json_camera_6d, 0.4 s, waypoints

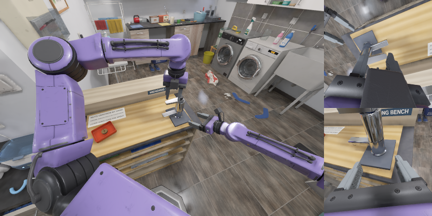R 195 65 636, -62 -21 75, 72 -51 46, 78. L 54 -54 516, -1 67 74, -98 -15 12, 44. Base. Head 26 48. Camera 612, 0 -67 -74
{"right": {"position": [0.195, 0.065, 0.636], "rotation": [-0.293, -0.833, -0.469, 0.725, -0.514, 0.459], "gripper": 0.078}, "left": {"position": [0.054, -0.054, 0.516], "rotation": [-0.190, 0.725, -0.663, -0.982, -0.148, 0.120], "gripper": 0.044}, "base": [0.000, 0.000, 0.000], "head": [0.452, 0.838]}

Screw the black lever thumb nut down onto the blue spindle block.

{"done": true}
